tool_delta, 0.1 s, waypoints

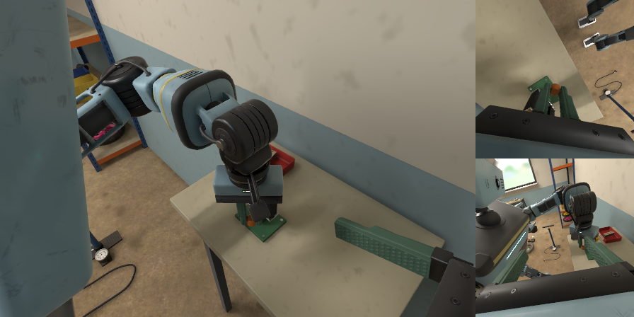R 45 216 90, -68 29 68, 71 0 71, 110. L -3 422 298, 1 100 1, -100 1 8, 19. Base. Camera 541, -5 67 74, 100 7 0

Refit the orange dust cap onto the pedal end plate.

R500500500 L495502471499501485481 B499500500
